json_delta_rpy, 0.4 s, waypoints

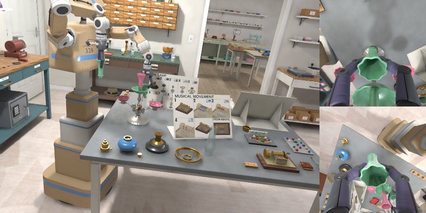R 304 -277 431, 0 0 -100, -64 77 0, 23, tips 0 -19 145, 0 21 147. L 473 88 225, -1 -2 -100, 100 0 -1, 22, tips 0 19 146, 0 -19 146. Base. Camera 1012 -1571 766, -23 90 -36, 95 28 10

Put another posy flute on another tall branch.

{"right": {"position": {"x": 49.5, "y": 36.2, "z": -44.5}, "rotation": {"roll": 0.6, "pitch": 0.7, "yaw": 14.4}, "grip": 0.06, "thumb": {"thumb_x": 0.0, "thumb_y": 14.8, "thumb_z": -6.2}, "index": {"index_x": 0.0, "index_y": -23.0, "index_z": -9.0}}, "left": {"position": {"x": 0.8, "y": 0.4, "z": -0.7}, "rotation": {"roll": 0.1, "pitch": 0.0, "yaw": -0.4}, "grip": 0.28, "thumb": {"thumb_x": 0.0, "thumb_y": 8.5, "thumb_z": 0.2}, "index": {"index_x": 0.0, "index_y": -8.4, "index_z": 0.3}}, "base": {"forward": 0.0, "left": -0.1, "turn_left": 0.0}}
